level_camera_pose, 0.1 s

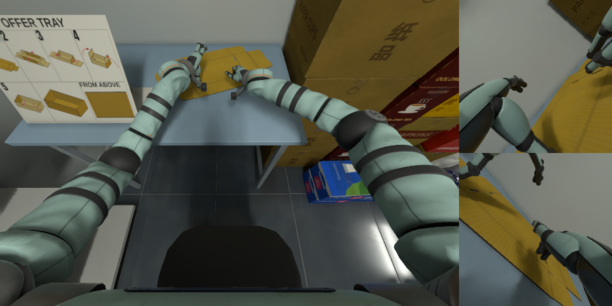R 36 438 556, -11 91 39, -25 -41 88, 0, tips 54 80 67, 19 68 88, 4 71 94. L -108 388 585, 14 81 57, -19 59 -78, 81, tips 12 31 89, 18 -110 90, 3 -111 91. Base. Head 0 49. Camera 1254, 0 89 46, 100 0 0
R509610389489591539475459588000t500500500i500500500m500500500 L473597396514581557481559422081t500500500i500500500m500500500 B500500500 E500500

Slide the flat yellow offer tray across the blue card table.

R509613389489591539475459588000 L473600396514581557481559422081
